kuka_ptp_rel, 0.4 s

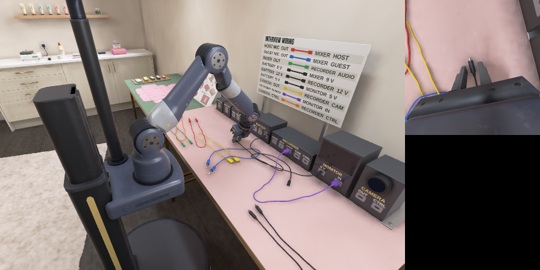R joints -1 53 82 34 50 -111, 551 105 835, 0 42 -91, 100 -1 0, 27. Torso joints 495. Base. Camera -42 -670 1429, 38 77 -51, 89 -45 -1

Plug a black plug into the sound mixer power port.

PTP_REL {A1 0.09, A2 -0.19, A3 0.03, A4 -0.11, A5 0.18, A6 0.07}
GRIP(0.2)
